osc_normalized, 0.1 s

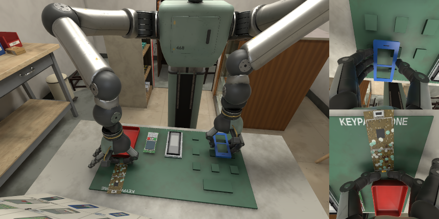R 558 -260 12, 0 1 -100, 1 -100 -1, 12, tips 0 -16 129, 23 102 130, 0 14 131, -23 102 129. L 483 108 45, 0 3 -100, -7 -100 -3, 49, tips 0 36 145, 23 -31 147, 0 -31 147, -23 -31 147. Base. Camera 917 -84 543, -79 -4 -62, -5 100 0

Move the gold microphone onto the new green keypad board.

[0.000, -0.003, -0.007, 0.000, 0.000, 0.000, 0.80, 0.000, 0.000, 0.000, 0.000, 0.000, 0.000, 0.000, 0.000, 0.000, 0.000, 0.000, 0.000, 0.000, 0.000, 0.000, 0.000, 0.000, 0.000, 0.46, 0.000, 0.000, 0.000, 0.000, 0.000, 0.000, 0.000, 0.000, 0.000, 0.000, 0.000, 0.000, 0.000, 0.000, 0.000]
